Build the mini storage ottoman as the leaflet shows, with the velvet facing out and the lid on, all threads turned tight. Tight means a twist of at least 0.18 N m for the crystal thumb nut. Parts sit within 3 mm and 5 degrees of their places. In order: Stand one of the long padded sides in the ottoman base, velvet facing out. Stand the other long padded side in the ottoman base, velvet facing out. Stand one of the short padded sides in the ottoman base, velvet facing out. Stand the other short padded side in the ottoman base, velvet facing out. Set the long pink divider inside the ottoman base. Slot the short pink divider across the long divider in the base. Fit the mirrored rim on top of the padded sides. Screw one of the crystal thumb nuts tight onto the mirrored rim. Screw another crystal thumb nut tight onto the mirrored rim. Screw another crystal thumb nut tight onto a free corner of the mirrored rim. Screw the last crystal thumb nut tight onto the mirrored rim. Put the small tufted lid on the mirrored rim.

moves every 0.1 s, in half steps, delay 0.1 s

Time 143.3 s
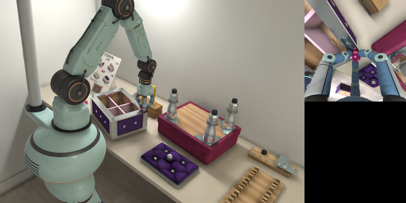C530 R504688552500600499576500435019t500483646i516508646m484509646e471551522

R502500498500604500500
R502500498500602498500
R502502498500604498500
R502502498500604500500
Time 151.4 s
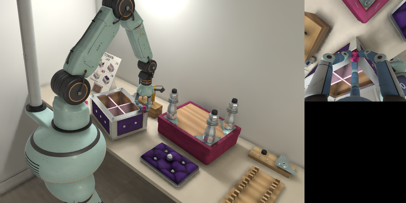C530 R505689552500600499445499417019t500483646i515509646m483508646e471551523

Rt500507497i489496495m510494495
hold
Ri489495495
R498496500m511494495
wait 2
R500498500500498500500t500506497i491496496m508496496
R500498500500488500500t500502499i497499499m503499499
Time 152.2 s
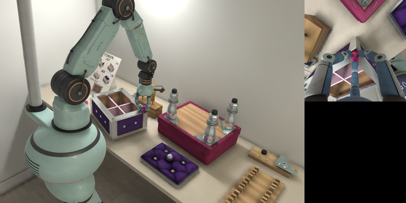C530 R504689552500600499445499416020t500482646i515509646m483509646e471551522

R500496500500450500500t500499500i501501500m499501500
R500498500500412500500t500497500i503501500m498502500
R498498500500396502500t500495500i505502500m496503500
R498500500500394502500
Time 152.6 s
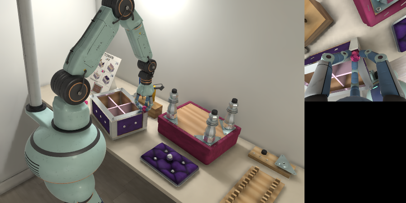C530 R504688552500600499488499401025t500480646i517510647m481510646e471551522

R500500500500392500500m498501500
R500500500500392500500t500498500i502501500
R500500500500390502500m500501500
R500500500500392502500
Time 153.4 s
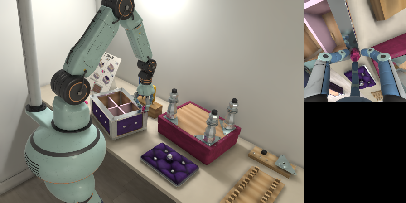C530 R504688552500600499600500497033t500475646i521512647m478512647e471551522

R500500500500392500500
R500500500500392500500
R500500500500390500500
R500500500500392500500
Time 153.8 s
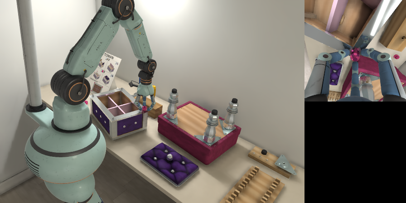C530 R504688552500600500570500571033t500475646i521512647m478512647e471551522

R500500500500392500500
R500500500498392502500
R500500500498394502500
R500500500500392500500
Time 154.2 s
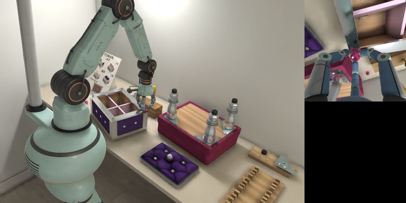C530 R504688552500600499497501600033t500475646i521512647m478512647e471551522

R500500500500390500500
R500500500500392500500
R500500500500392502500
R500500500500392502500
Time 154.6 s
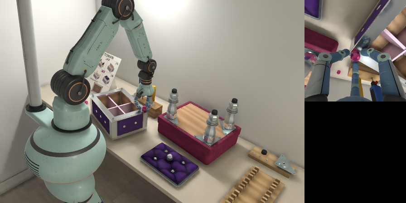C530 R504688552500600499424500565033t500475646i521512647m478512647e471551522

R500500500500392500500
R500500500500392500500
R500500500500390500500
R500500500500400500500
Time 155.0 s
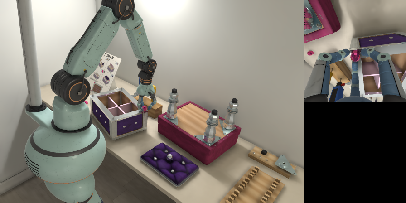C530 R504688552500600499401500488033t500475646i521512647m478512647e471551522

R500500500500436500500
hold
hold
hold
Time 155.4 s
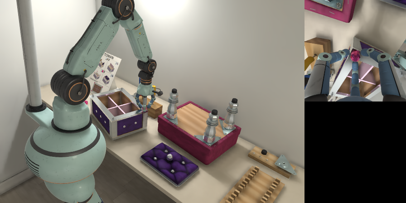C530 R504688552500600499412500452033t500475646i521512647m478512647e471551522

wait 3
R500502498
hold
R500500500
hold
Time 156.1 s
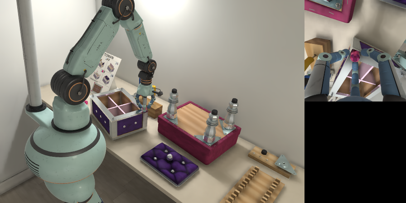C530 R504689552500600499412500452033t500475646i521512647m478512647e471551522

Rt500505500i495497500m504498500
R500500502500502500500t500509500
R500500502500504500500t500504501m504497500
R500500502500506500500t500504500i495497500m505497500
R500500500500508500500t500499500i499500500
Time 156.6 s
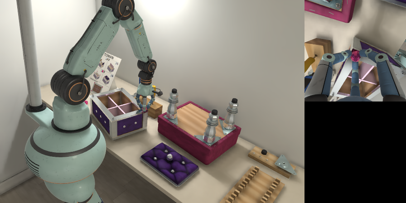C530 R504688553500600499411500454023t500481647i517510647m482510647e471551522

R500500500500508500500t500503499i496498498m503498499
R500500500500514500500t500507497i491495495m508496496
R500500500500548500500t500511495i487493493m511494493
R500500500500586500500t500509496
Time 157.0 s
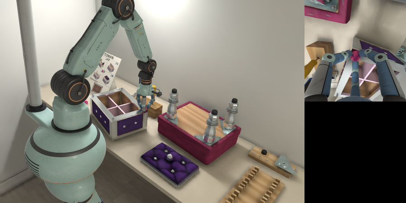C530 R504689553500600499404500473020t500483646i517508647m484510646e471551522

R500500500500602500500
R498500500500608500500t500509496i486494493m510493494
R498498500500606498500t500510496i485494493m511492494
R500498500500606498500t500512495i483493492m513491493
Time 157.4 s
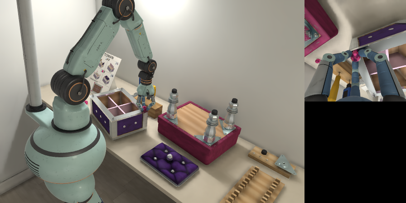C530 R504689552500600499413501550020t500483646i517508646m484509646e471551522

R500500502500608500500t500513494i483493491m514491492
R500498502500608500500
R500498502500608500500
R500500502500608498500
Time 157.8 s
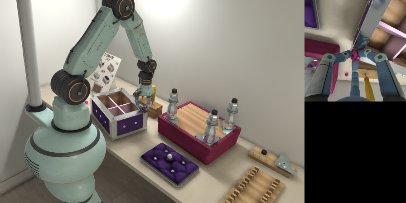C530 R504689552500600499476501597019t500483646i516508646m484508646e471551523

R500498502500608498500
R500498502502608498500
R500498502502608500500
R500498502502610500500
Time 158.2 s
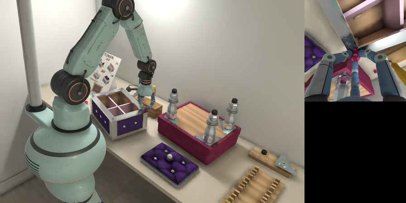C530 R504689552500600499555501584019t500483646i516508646m484508646e471551522

R502498502500608498500
R502498502500606498500
R500498502500608500500
R502498500500608500500
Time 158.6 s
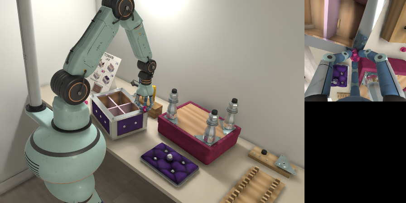C530 R504689552500600499599501516019t500483646i516509646m483508646e471551523

R502498500500608498500
R500498500500608498500
R500498500500608498500
R502498500500606498500
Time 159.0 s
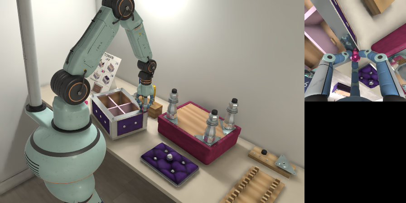C530 R504689553500600499579500439019t500483646i516509646m484508646e471551523

R500498500500606498500
R500498500500608498500i484493492m516492492
R500498500500606500500
R500498500500608500500
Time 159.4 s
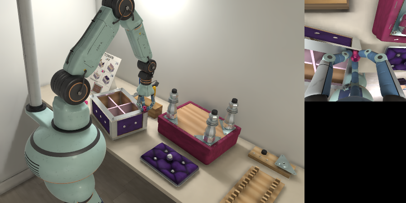C530 R504689553500600499510499401019t500483646i516509646m484509646e471551523

R500498498500608498500
R500498498500600498500
R500498500500560500500
R500498500500520500500
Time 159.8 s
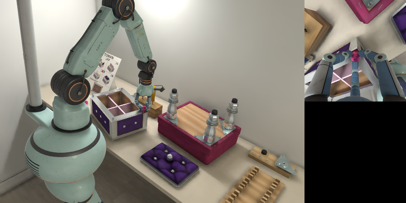C530 R504689553500600499446499416019t500484646i516509646m484509646e471551523

Rt500508497i488495495m510494495
R498498500500500500500t500508496
Rt500506497i491496496m508495496
R500498500500498500500t500502499i496498499m503498499
R500498500500488500500t500499500i501500500m499501500
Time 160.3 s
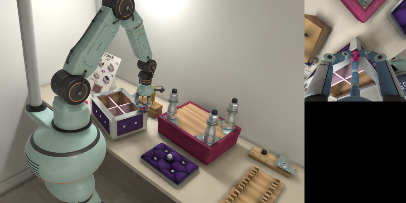C530 R504689553500600499445500416021t500483646i517509647m484509646e471551523

R500498500500450500500t500497500i502502500m497502500
R500500500500412500500t500496499i504502499m496503499
R500500500500396502500t500494500i505503499m495503500
R500500500500390502500i503502500m497502500
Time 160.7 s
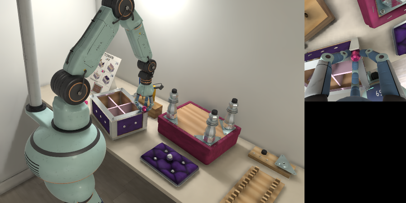C530 R504689553500600499498499400030t500478646i520511646m479512646e471551522

R500500500500392500500
R500500498500392500500
R500500500500392500500
R500500500500392500500
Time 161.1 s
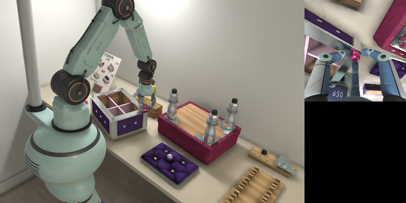C530 R504689553500600500572500431034t500475646i522513647m478513646e471551522

R500500500500392502500
R500500500500394502500
R500500500500392500500
R500498500500390500500
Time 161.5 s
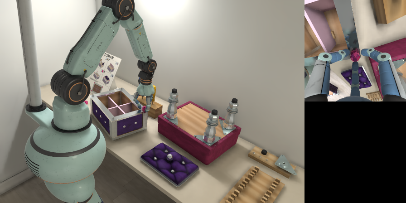C530 R504689553500600500600500507034t500475646i522513647m478513646e471551522

R500498500500392500500
R500500500500394500500
R500500500498394502500
R500500500498392502500
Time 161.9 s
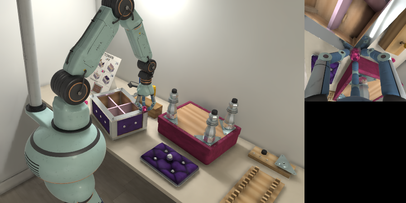C530 R504688553500600499563501578034t500475646i522513647m478513646e471551522

R500500500500392500500
R500500500500392500500
R500500500500392500500
R500500500500392502500
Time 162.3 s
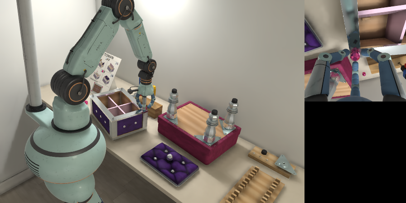C530 R504688553500600500486501599034t500475646i522513647m478513646e471551522

R500500500500392502500
R500500500500392500500
R500500500500390500500
R500500500500392500500
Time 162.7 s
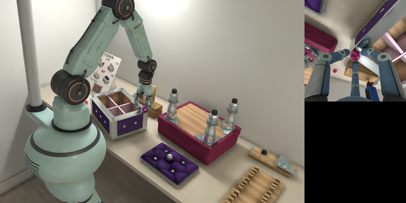C530 R504688553500600500417500556034t500475646i522513647m478513646e471551522

R500500500500394500500
R500500500500392500500
R500500500500392500500
R500500500500400500500
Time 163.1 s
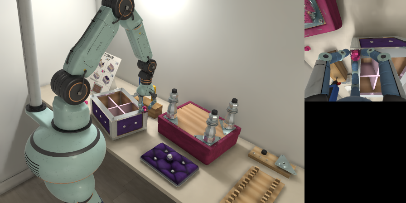C530 R504688553500600500402500478034t500475646i522513647m478513646e471551522

R500500500500436500500
hold
R500500500500496500500
hold
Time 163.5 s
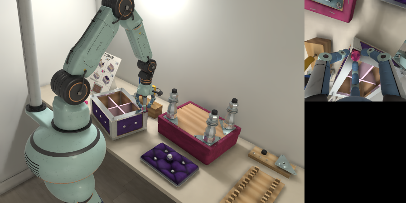C530 R504688553500600500413500451034t500475646i522513647m478513646e471551522

hold
R500500500500504500500t500505500i496497500m505497500
R500500500500506500500m509495500
R500500500500508500500t500505500i495497500m504498500
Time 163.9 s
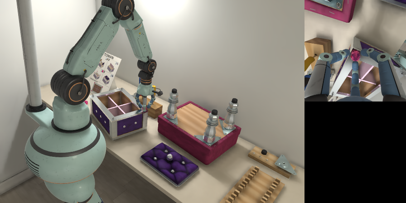C530 R504688553500600500412500453027t500479646i519511647m482511647e471551522

R500500500500508500500t500505500i495498500m504497500
R500500500500506500500t500502500i497499500m501499500
R500500500500512500500t500503498i494497497m507496497
R500500500500548500500t500507496i489494494m512493494
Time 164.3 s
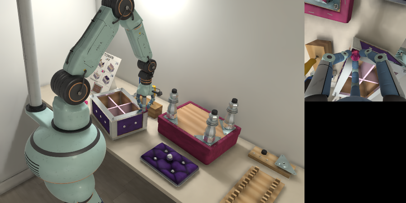C530 R504688553500600500409500460022t500481647i517509647m484510647e471551522

R500500500500588500500t500511494i485492491m516490491
R500498500500606500500
R500498500500608500500t500511495i484493491m516490491
R500498500500608500500
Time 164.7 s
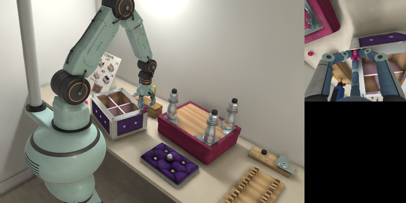C530 R504688553500600500405500531020t500482646i517508646m485509646e471551522

R500498500500608498500
R500498500500608498500i484494492
R500498500500608500500
R500498500500608500500
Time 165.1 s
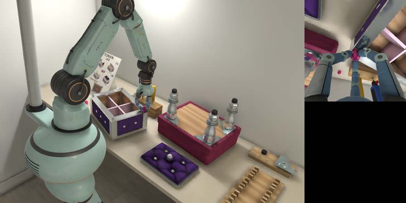C530 R504688553500600500458500591020t500482646i517508646m485509646e471551522

R500498500500606500500
R500498500500608500500
R500498500500608500500
R498498502500608500500
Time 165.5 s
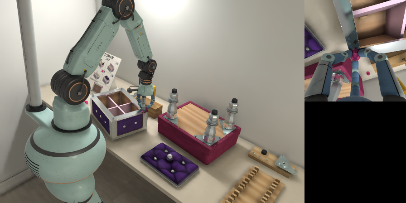C530 R504688552500600499537501593020t500482646i517508646m485509646e471551522

R500498502500608498500i483495492m515490491
R500498502500606498500
R500498502500608500500
R500498500502608500500
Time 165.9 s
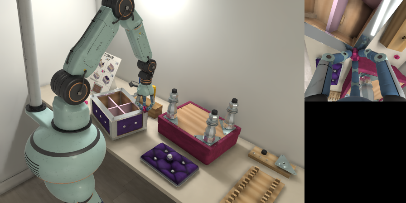C530 R504688552500600499593501536020t500482646i517507646m485510646e471551523

R500498502500608498500
R500498502500608498500t500509496i485498494m513491493
R500498502500608498500t500508497i487499495m511491494
R500498502500610500500t500509496i485498493m513490492
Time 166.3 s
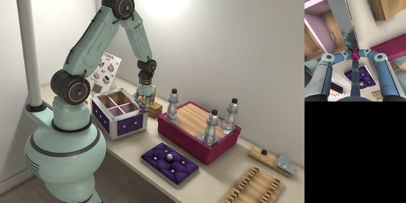C530 R504688552500600499590499456020t500482646i517507646m485510647e471551523

R500498500502606500500t500510495i483497492m514488491
R500498500500606498500t500510495i482497492m514485490
R500498500500602498500i483498492m513483490
R498498500500580500500t500511495i485498493m511481490
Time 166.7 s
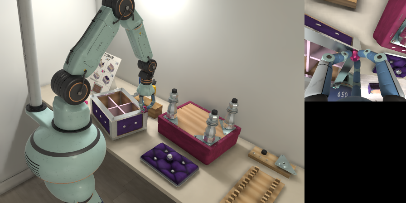C530 R505688553500600499532499405019t500483646i515506645m488515646e471551522

R498498500500552500500i484500493m509478490
R500500500500476500500
Ri483503493m507476490
hold
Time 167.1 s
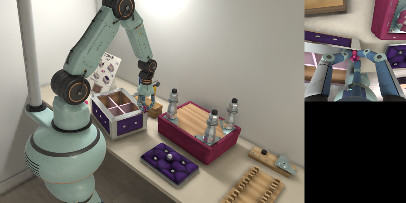C530 R505688553500600500530500405019t500482646i514507645m487514646e471551522

Ri486501494
hold
R496500500500504500500
R496500500500512500500
R496500500500518500500
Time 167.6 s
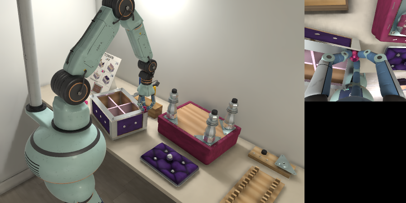C530 R505688553500600500526500404019t500482646i513508645m486513646e471551522

R496500502500518500500
R500500500500500500500
R500500500i486502495
hold
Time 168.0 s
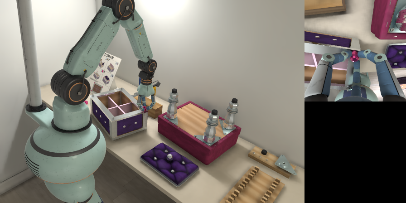C530 R505688553500600500523500403019t500482646i514508645m486513646e471551522

hold
hold
R500500502500502500500i492495496
R500500502500508500500i495492496
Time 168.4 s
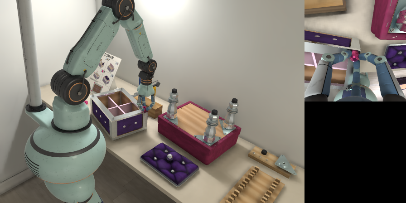C530 R505688552500600500523500403019t500481646i509514645m487513646e471551522

R500500502500514500500
R500500502500516500500i496492497
R500500502500516500500
R500500504500518500500
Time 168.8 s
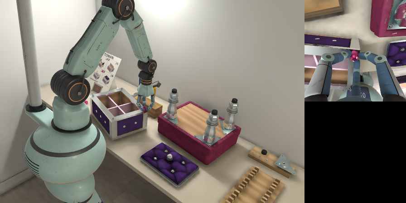C530 R505688552500600500513500401019t500481646i511511645m488512646e471551522

R502500504500516500500
R502500504500512500500
R502500504500510500500t500514494i494493497
R502500504500508500500
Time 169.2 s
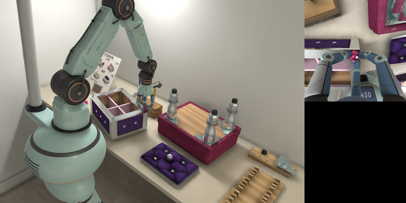C530 R505688552500600500504500400019t500480646i512511645m488513646e471551522

R502500504500506500500
R502500504500506500500i495493496m507478491
R500500504500506498500
R500500504500510498500
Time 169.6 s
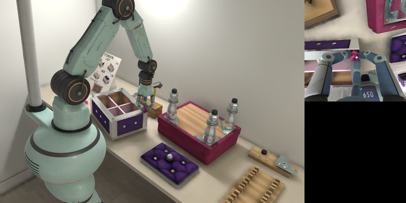C530 R505688552500600500500500400019t500480646i512510645m488513646e471551522

R500500504500514500500
R502500504500516500500t500515493i495493497
R501500506500516500500
R502500504500510500500t500515492m510483491
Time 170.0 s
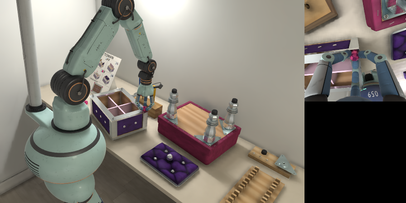C530 R504688552500600500489500401019t500481646i514509646m485509646e471551522

hold
Rt500514493i492493496m511484491
hold
R500500500
hold
Ri493492496
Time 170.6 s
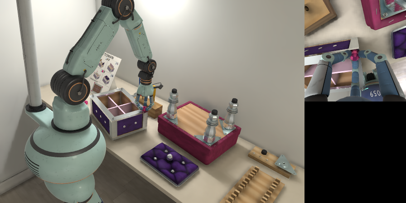C530 R504688552500600500488500401019t500481646i515509646m485509646e471551522

hold
R500500500
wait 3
Ri493493496m511487492
R502500502500498500500t500507497i497497498m505493497
R504500504500496500500t500499500i501500500m499500500
R504500504500494500500t500497500i502501500m498501500
